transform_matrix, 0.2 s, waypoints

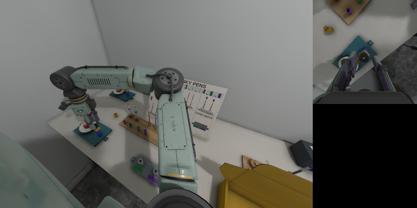R 381 491 928, 0 1 -100, -72 -70 0, 42. Base. Camera 231 41 1344, 67 37 -64, 48 -88 0
matrix: 0.697 -0.717 -0.001 0.381 -0.717 -0.697 0.006 0.491 -0.005 -0.003 -1.000 0.928; gripper: 0.042
base: 0.000 0.000 0.000

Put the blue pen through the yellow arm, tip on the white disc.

matrix: 0.694 -0.720 0.001 0.388 -0.720 -0.694 0.006 0.466 -0.004 -0.004 -1.000 0.963
